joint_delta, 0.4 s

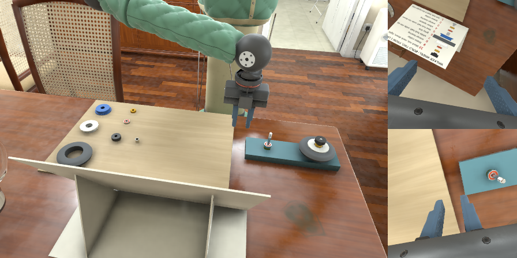R joints 83 27 -95 92 -98 82 -108, 816 -25 115, 1 0 -100, 11 99 0, 27. L joints 93 31 -69 83 88 -86 53, 934 75 512, 30 -33 -90, 5 94 -33, 110. Torso joints 682. Camera 1414 -126 578, -77 -4 -64, -7 100 1

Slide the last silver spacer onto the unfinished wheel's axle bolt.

R495589499535497492447500
